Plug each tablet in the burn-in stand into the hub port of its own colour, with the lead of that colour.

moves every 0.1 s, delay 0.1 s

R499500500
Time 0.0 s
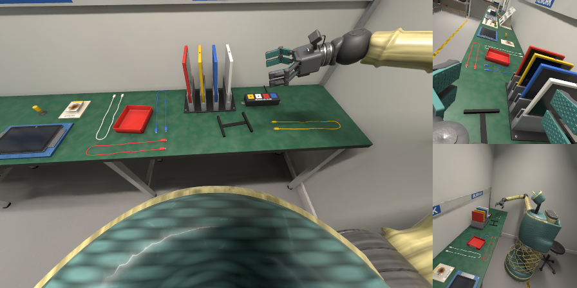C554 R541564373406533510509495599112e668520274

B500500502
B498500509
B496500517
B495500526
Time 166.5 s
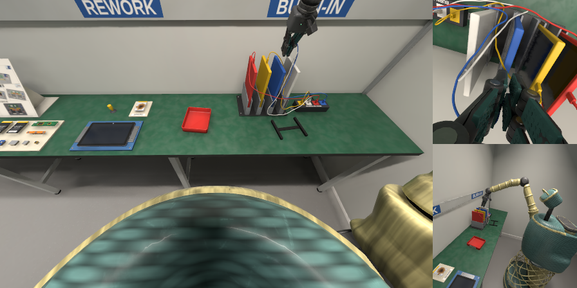C554 R575573429499596529400500497006e585466304

R500515498e505504504
R499507499
hold
hold
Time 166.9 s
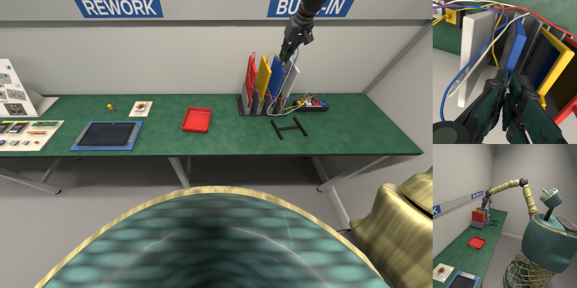C554 R575577429499596529400500497006e586467305

hold
R500501500
R500502499
R500502499
R500502499
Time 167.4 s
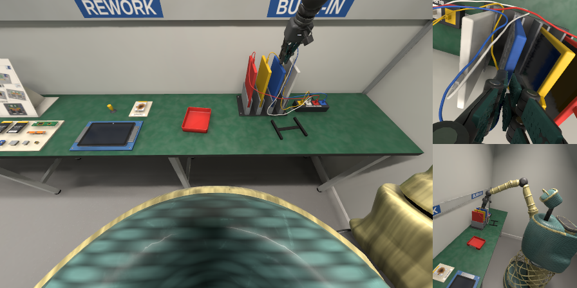C554 R575578429499596529400500497006e586467306

R500503500
R500503500
R499503500
R499503499
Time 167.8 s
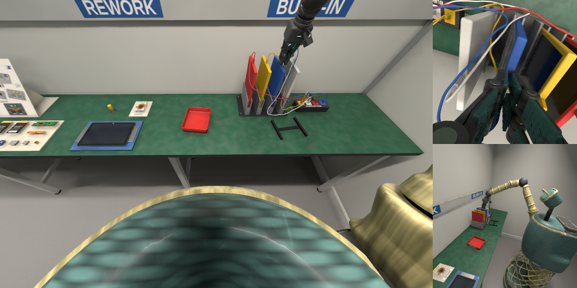C554 R575579429499596530400500497006e586468306

R500504500
R500505500
R500507500
R500508500
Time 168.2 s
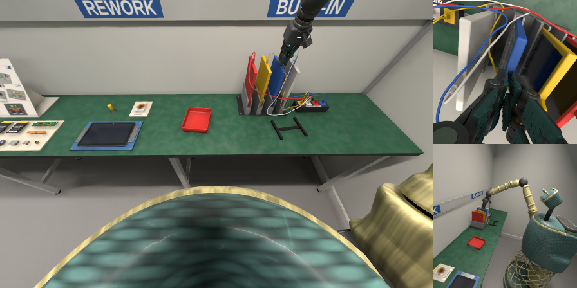C554 R575580429499595530400500497006e586468306

R500509500
R500510500
R500509500
R500511500
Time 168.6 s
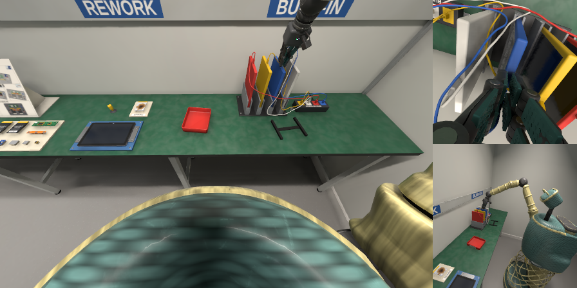C554 R575581429499595531400500497006e586468307

R500512500
R500501501500500500500
R501501501498500500500
hold
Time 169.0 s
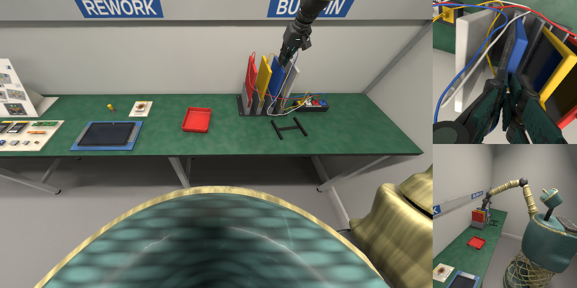C554 R575580429499595531400500497006e586468306

hold
hold
hold
R500500500499500500500
hold
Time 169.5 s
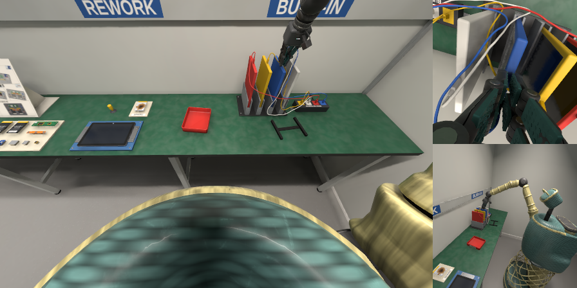C554 R575580429499595530400500497006e586468306

hold
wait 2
R499500500500500500526
hold
hold
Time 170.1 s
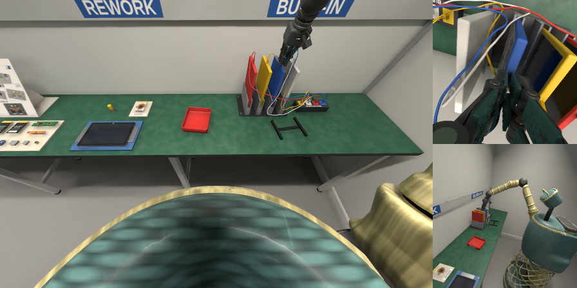C554 R575580429499595530400500497010e586468306

hold
hold
R500499499
R500492497
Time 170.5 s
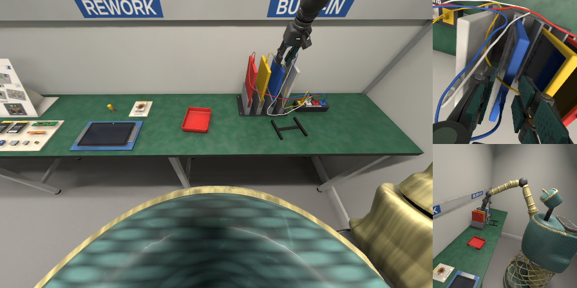C554 R575581429499595530400500497032e586468306

R500480494
R499467491
R499457488
R500451488
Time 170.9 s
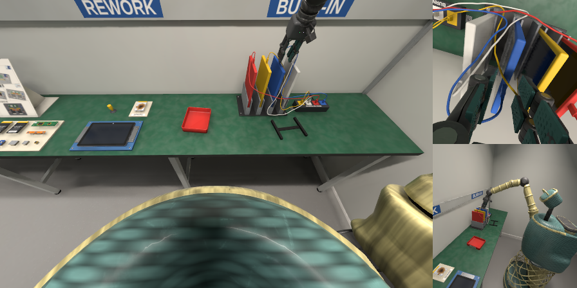C554 R575570426499595530400500497032e586463298

R500450490
R500455485499500500500
R500463474
R500473466e505486464
